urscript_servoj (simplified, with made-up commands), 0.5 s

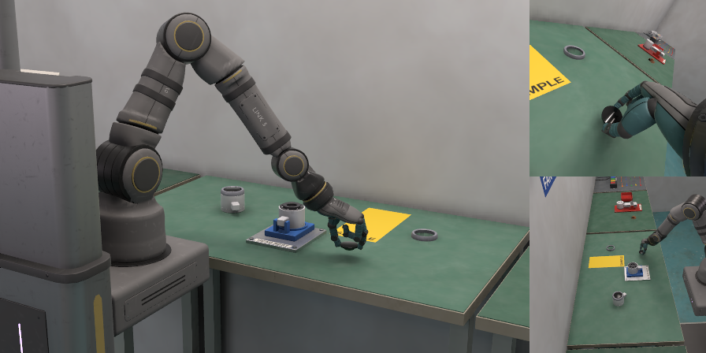R joints 10 25 -33 128 9 -7 40, 387 -297 34, 30 6 -95, 19 -98 0, 20, tips 12 17 105, 13 62 106, 5 37 55. Torso joints 503. Base. Camera -1007 -917 598, 83 49 -27, 51 -86 0
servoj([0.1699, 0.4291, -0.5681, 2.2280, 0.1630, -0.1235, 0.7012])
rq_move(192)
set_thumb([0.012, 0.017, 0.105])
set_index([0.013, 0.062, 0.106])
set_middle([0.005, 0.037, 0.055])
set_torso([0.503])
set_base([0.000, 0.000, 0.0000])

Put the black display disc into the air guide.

servoj([-0.8440, 0.5755, -1.3297, 2.2373, 0.3635, 0.2488, 0.8366])
rq_move(238)
set_thumb([0.013, 0.024, 0.103])
set_index([0.014, 0.054, 0.105])
set_base([0.000, 0.000, 0.0002])
